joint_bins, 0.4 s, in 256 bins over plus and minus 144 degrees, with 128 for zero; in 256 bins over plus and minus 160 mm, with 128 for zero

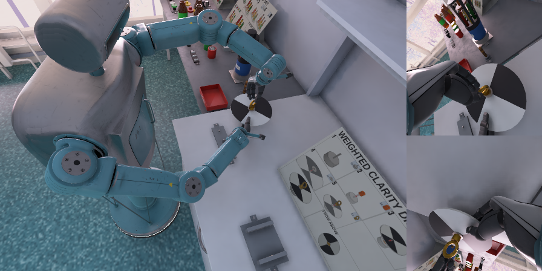R joints 62 -3 -75 56 77 -34 150, 556 200 51, 30 95 1, 0 1 -100, 0, tips 15 36 123, 21 49 124, 4 50 124. L joints 104 26 -109 64 92 -99 152, 571 268 132, 11 -22 -97, 43 -87 24, 14, tips 15 -33 124, 21 -61 126, 4 -61 125. Torso joints 326. Base. Camera 346 -426 825, 1 56 -83, 100 7 5

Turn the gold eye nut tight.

128 128 128 128 128 128 128 0 128 128 128 128 128 128 128 128 128 129 135 126 141 118 140 98 36 128 128 128 128 128 128 128 128 128 129 128 128 128
